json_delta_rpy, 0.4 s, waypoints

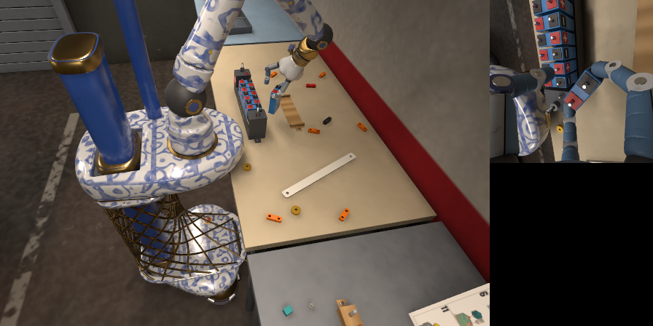R 374 192 1018, -38 31 -87, 68 -54 -50, 55, tips 0 -31 145, 34 16 146, -34 16 146. Base. Camera 80 -659 1607, 15 64 -75, 98 -19 3

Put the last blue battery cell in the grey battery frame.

{"arm": {"position": {"x": -22.6, "y": 52.3, "z": 52.0}, "rotation": {"roll": -0.1, "pitch": 0.2, "yaw": 38.7}, "grip": 0.28, "thumb": {"thumb_x": 0.0, "thumb_y": 0.2, "thumb_z": -0.1}, "index": {"index_x": -9.5, "index_y": -2.7, "index_z": -2.0}, "middle": {"middle_x": 9.5, "middle_y": -2.6, "middle_z": -1.9}}}
